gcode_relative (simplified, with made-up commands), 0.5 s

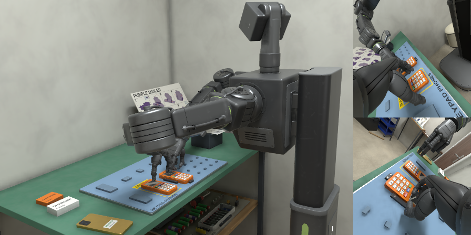R 387 54 37, 0 -1 -100, -1 100 -1, 9, tips 15 24 91, 15 55 92, 6 36 62, -8 34 56, -18 33 50. L 330 229 92, 1 0 -100, 0 100 0, 67, tips 13 1 104, 20 -79 106, 6 -79 106, -8 -34 56, -18 -33 50. Base. Camera -352 1107 545, 56 -80 -23, -82 -57 -3

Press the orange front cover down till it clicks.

T1 G91 G1 X0.4 Y17.7 Z-8.5 A0.0 B0.0 C0.0 S9.7
T2 G91 G1 X0.0 Y0.0 Z0.0 A0.0 B0.0 C0.0 S67.4
